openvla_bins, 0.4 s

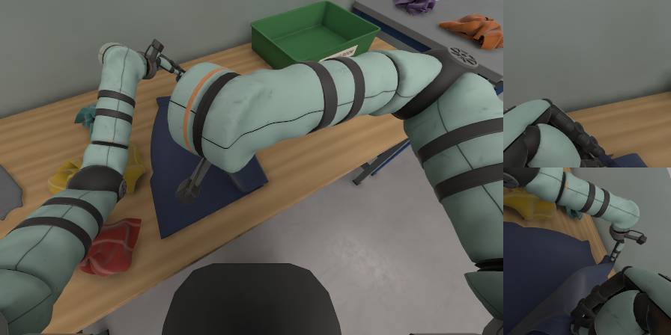R -57 -40 362, 21 33 92, -63 -67 38, 0, tips 14 35 103, 19 45 106, 5 42 105. L -233 -313 615, 61 5 79, 50 75 -43, 0, tips 12 -25 105, 18 -38 104, 3 -38 105. Base. Head 0 48. Camera 479, 0 -50 -87

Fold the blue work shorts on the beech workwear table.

105 156 148 126 126 126 0 128 128 128 128 128 128 128 128 128 117 141 138 128 128 128 0 128 128 128 128 128 128 128 128 128 128 128 128 128 128
